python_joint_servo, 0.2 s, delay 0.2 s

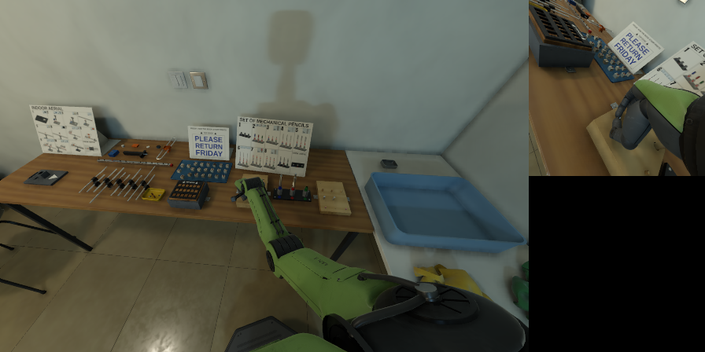R joints 34 -7 57 -49 -8, 681 -74 46, 8 1 -100, 98 17 9, 0, tips 17 36 106, 19 54 108, 7 44 68, -10 41 61. Torso joints 760. Base. Head -17 45. Camera 128 -24 737, 67 -20 -71, -29 -96 0
arm.servo_j([0.588, -0.116, 0.988, -0.853, -0.144])
arm.gripper.move(0.000)
arm.move_thumb(0.017, 0.036, 0.106)
arm.move_index(0.019, 0.054, 0.108)
arm.move_middle(0.007, 0.044, 0.068)
arm.move_ring(-0.010, 0.041, 0.061)
torso.move(0.760)
base.move(0.000, 0.000, 0.000)
head.move(-0.293, 0.791)

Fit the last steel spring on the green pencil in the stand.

arm.servo_j([0.584, -0.118, 1.052, -0.912, -0.145])
arm.move_thumb(0.018, 0.039, 0.105)
arm.move_index(0.019, 0.051, 0.107)
base.move(0.000, 0.000, -0.001)
